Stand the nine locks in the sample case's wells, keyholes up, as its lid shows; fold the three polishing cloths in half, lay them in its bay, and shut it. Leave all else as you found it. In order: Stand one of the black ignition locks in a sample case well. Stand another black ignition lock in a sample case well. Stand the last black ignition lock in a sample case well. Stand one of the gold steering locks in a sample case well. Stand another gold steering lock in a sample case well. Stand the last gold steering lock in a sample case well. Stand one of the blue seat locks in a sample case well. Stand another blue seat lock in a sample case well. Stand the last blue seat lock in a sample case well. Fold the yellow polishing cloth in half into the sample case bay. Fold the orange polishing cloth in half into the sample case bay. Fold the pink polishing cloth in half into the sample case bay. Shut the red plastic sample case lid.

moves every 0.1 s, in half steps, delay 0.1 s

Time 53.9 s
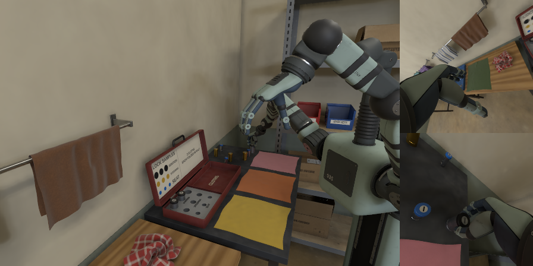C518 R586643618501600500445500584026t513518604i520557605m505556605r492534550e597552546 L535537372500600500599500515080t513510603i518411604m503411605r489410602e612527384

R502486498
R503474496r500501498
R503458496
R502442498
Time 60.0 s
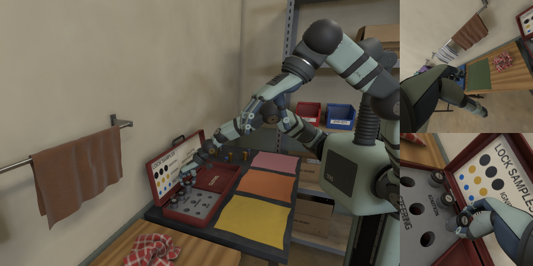C518 R483637486497600501400497501026t512518604i520557605m506556605r492536547e569553474 L535537371500600500599500515080t513510603i518411604m503411605r489410602e612526384

R504500501
hold
hold
hold
hold
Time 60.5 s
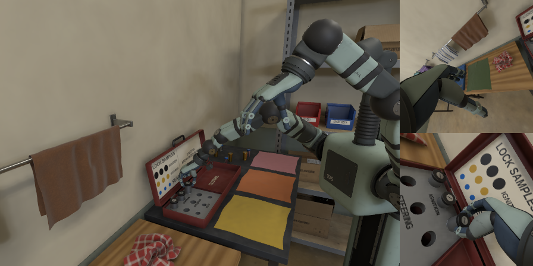C518 R483637486497600501400497501026t512518604i520557605m506556605r492536547e569553474 L535537371500600500599500515080t513510603i518411604m503411605r489410602e612526384

hold
Rt503515497
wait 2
R502500500
R502502500
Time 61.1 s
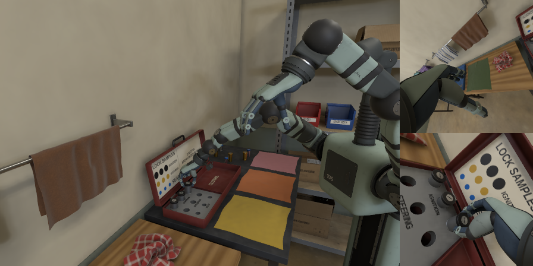C518 R483637486497600501400497501026t514518604i520557605m506556605r492536547e569553474 L535537371500600500599500515080t513510603i518411604m503411605r489410602e612526384

R502506500
R502510500
R502510500
R502510500
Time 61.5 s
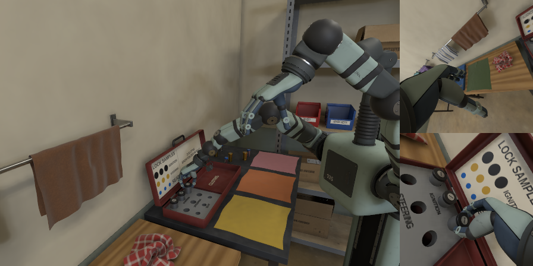C518 R483639487497600501400497501026t514518604i520557605m506556605r492536547e568554474 L535537371500600500599500515080t513510603i518411604m503411605r489410602e612526384

R502508500
R504504501t500514497
hold
hold
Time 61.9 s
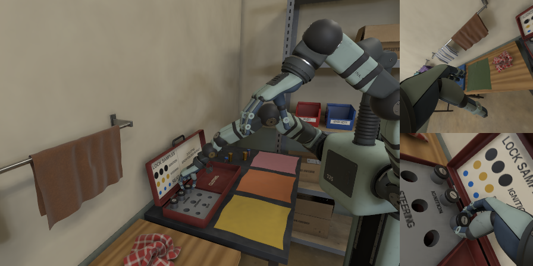C518 R483641487497600501400497501026t514518604i520557605m506556605r492536547e568555474 L535537371500600500599500515080t513510603i518411604m503411605r489410602e612526384

R502498500t501511498i499494499m499494498
Rt500504499i500498499m500498499
Rt501500500i500501500m500501500
Rt500499500
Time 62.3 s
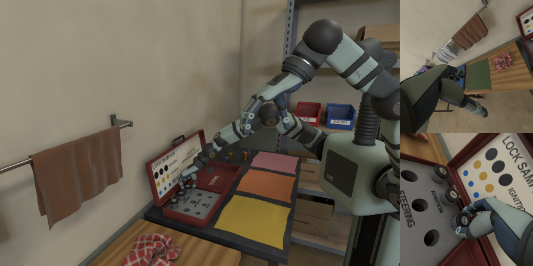C518 R483641487497600501400497501026t513518604i520557606m506556605r492536547e568555474 L535537371500600500599500515080t513510603i518411604m503411605r489410602e612526384

Ri500501500m500501500
Rt500499500i500501500m500501500
Rt500497500i500503500m500503500
Rt500493500i500507500m500508500r500499502
Rt500491500i500510500m500511500r500499504
Rt500494500r500499504
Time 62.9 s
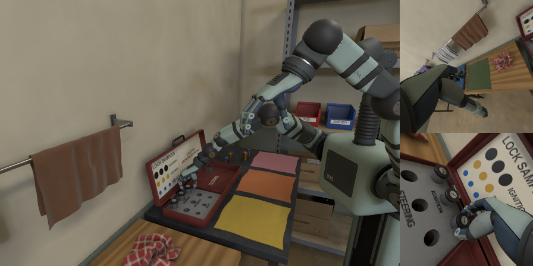C518 R483641487497600501400497501038t513512605i520563606m506563605r492536547e568555474 L535537371500600500599500515080t513510603i518411604m503411605r489410602e612526384

Rt500498500r500499505
Rr500499505
Rm499501500
hold
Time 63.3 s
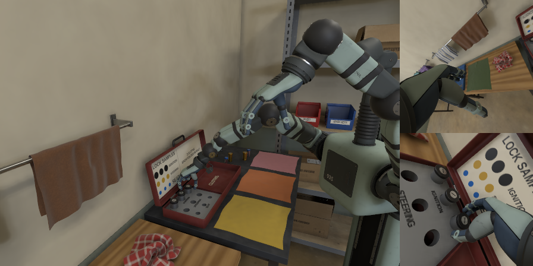C518 R483641487497600501400497501048t513509605i520569605m506569605r492534553e568555474 L535537371500600500599500515080t513510603i518411604m503411605r489410602e612526384

Rr500500501
Rr500500501
hold
R502496500m500500499
R502490500t500501500i500499500m500500499
R502482500m500501500
R504468501m500500501
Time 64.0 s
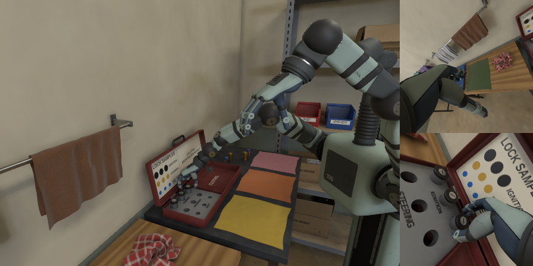C518 R483640487497600501400497501047t513509605i520569605m505569604r492534555e568555474 L535537371500600500599500515080t513510603i518411604m503411605r489410602e612526384

R506456501
R515444505
R528442513500502498500
R552458529498506498500
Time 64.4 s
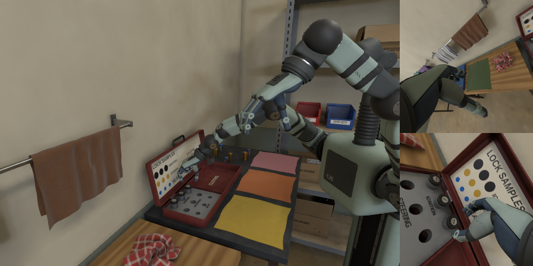C518 R485630488497600501400497502047t513509605i520568605m505569606r492534555e572549475 L535537371500600500599500515080t513510603i518411604m503411605r489410602e612526384

R571476545499508496500
R575486558499508496500e532466505
R572490567499508496500e524472514
R562492576498514498500e519478521
